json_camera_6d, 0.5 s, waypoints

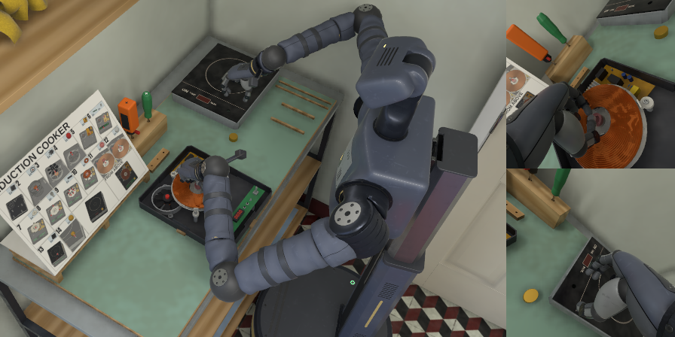R -55 -242 1817, -9 61 79, -90 -38 20, 49, tips 15 14 124, 24 79 125, 6 79 125, -10 41 65, -22 40 59. L -167 46 1662, -8 61 79, 61 66 -45, 3, tips 17 -34 106, 18 -58 108, 6 -45 63, -10 -42 56, -22 -42 50. Base. Camera 2253, 8 -61 -79
{"right": {"position": [-0.055, -0.242, 1.817], "rotation": [-0.420, 0.698, -0.580, -0.903, -0.382, 0.195], "gripper": 0.049, "thumb": [0.015, 0.014, 0.124], "index": [0.024, 0.079, 0.125], "middle": [0.006, 0.079, 0.125], "ring": [-0.010, 0.041, 0.065], "little": [-0.022, 0.040, 0.059]}, "left": {"position": [-0.167, 0.046, 1.662], "rotation": [0.789, -0.442, 0.426, 0.609, 0.656, -0.446], "gripper": 0.003, "thumb": [0.017, -0.034, 0.106], "index": [0.018, -0.058, 0.108], "middle": [0.006, -0.045, 0.063], "ring": [-0.010, -0.042, 0.056], "little": [-0.022, -0.042, 0.050]}, "base": [0.000, 0.000, 0.000]}

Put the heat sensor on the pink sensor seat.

{"right": {"position": [-0.055, -0.241, 1.816], "rotation": [-0.420, 0.698, -0.580, -0.903, -0.382, 0.195], "gripper": 0.050, "thumb": [0.015, 0.014, 0.124], "index": [0.024, 0.078, 0.125], "middle": [0.006, 0.079, 0.125], "ring": [-0.010, 0.041, 0.066], "little": [-0.021, 0.039, 0.059]}, "left": {"position": [-0.166, 0.051, 1.673], "rotation": [0.790, -0.441, 0.426, 0.608, 0.653, -0.451], "gripper": 0.000, "thumb": [0.018, -0.038, 0.104], "index": [0.019, -0.052, 0.106], "middle": [0.006, -0.044, 0.063], "ring": [-0.010, -0.041, 0.057], "little": [-0.022, -0.042, 0.050]}, "base": [0.000, 0.000, 0.000]}
